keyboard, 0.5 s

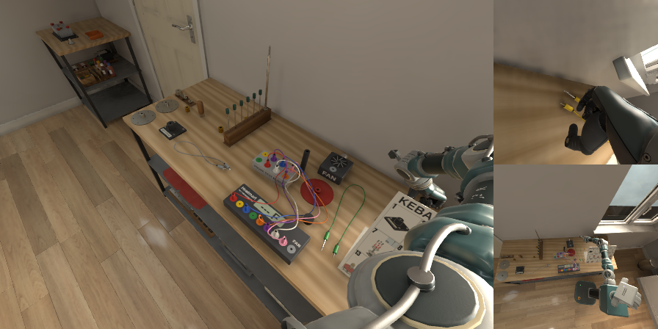R 587 689 404, 3 97 -23, 99 -1 11, 16, tips 17 25 106, 17 68 108, 6 44 74, -10 40 66, -22 39 59. Base. Camera 741, 0 76 65, 100 0 0

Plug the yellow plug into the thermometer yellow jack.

> d35 f13 s14 i4 q5
